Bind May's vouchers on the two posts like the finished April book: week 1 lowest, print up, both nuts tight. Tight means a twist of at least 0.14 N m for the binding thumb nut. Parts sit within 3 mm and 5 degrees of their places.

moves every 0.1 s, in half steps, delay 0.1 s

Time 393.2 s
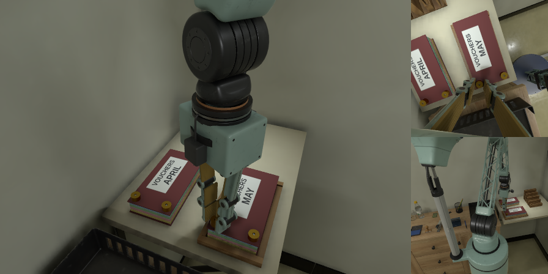C535 R506608339500600500570500428028e530412309

R500500500500420500500
R499500502500420500500
R499500502500418500500
R500500500500418500500
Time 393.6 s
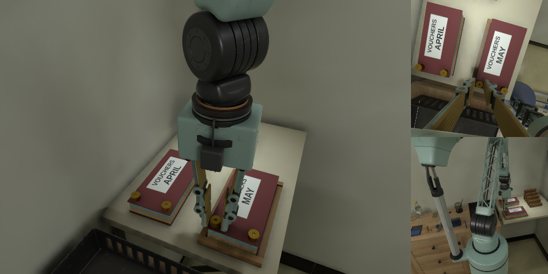C535 R506608339500600500598500481028e530412309

R500500500500418500500
R500500500500418500500
R500500500500418500500
R500500500500418500500
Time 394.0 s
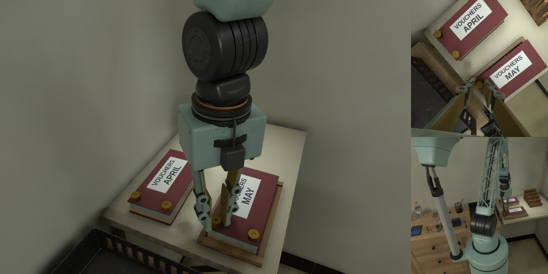C535 R506608339500600500591500542028e530412309

R498500499500418500500
R498500499500420500500
R500500500502420501500
R500500500502418501500
